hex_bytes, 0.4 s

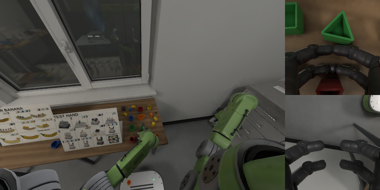R 492 613 300, 0 100 0, -94 0 -35, 23, tips 18 -19 131, 18 19 130, -18 19 130, -18 -19 130. L 5 793 319, -16 84 52, 95 0 30, 0, tips 19 7 131, 18 -6 131, -18 -13 130, -18 14 130. Base. Camera 803, 0 73 69, 100 0 0

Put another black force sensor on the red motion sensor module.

800800800800800800D178008008008008008008008008008008008008427F9796800800800FFF8007F77F280081F7E480082E7EF8007CE7F0800800800
